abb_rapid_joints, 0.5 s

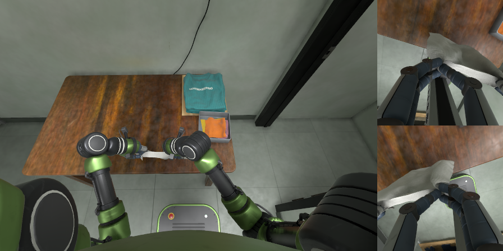R joints -41 -8 126 20 -75 144, 363 60 294, 17 7 -98, -23 -97 -10, 0, tips 0 -7 146, 12 6 147, -12 4 147. L joints 19 -18 134 49 -105 100, 364 216 295, 17 -7 -98, 23 -97 10, 0, tips 0 7 145, 12 -5 147, -12 -4 147. Torso joints 767. Base. Head 0 60. Camera 94 0 1006, 50 0 -87, 0 -100 0
T_ROB_R: MoveAbsJ [-40.6,-8.4,125.9,19.9,-75.0,143.8], vmax, fine, tool0;
T_ROB_R: g_MoveTo 0.0;
T_ROB_R: Set_thumb [0.0,-6.6,146.0];
T_ROB_R: Set_index [11.5,5.6,147.2];
T_ROB_R: Set_middle [-11.5,4.4,147.2];
T_ROB_L: MoveAbsJ [18.8,-17.9,134.0,48.8,-105.2,100.2], vmax, fine, tool0;
T_ROB_L: g_MoveTo 0.0;
T_ROB_L: Set_thumb [0.0,6.8,145.2];
T_ROB_L: Set_index [11.5,-4.7,146.7];
T_ROB_L: Set_middle [-11.5,-3.7,146.9];
Set_torso [766.5];
Set_base [0.0,0.0,0.0];
Set_head [0.0,60.1];

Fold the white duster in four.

T_ROB_R: MoveAbsJ [-39.7,-7.7,124.8,20.7,-75.1,143.1], vmax, fine, tool0;
T_ROB_R: Set_thumb [0.0,6.1,140.1];
T_ROB_R: Set_index [11.5,-4.4,143.1];
T_ROB_R: Set_middle [-11.5,-5.5,143.0];
T_ROB_L: MoveAbsJ [18.2,-16.8,132.8,48.6,-105.0,100.7], vmax, fine, tool0;
T_ROB_L: Set_thumb [0.0,-5.0,139.7];
T_ROB_L: Set_index [11.5,4.0,142.8];
T_ROB_L: Set_middle [-11.5,6.4,142.3];
Set_base [-64.8,-0.5,0.1];
Set_head [0.1,60.1];
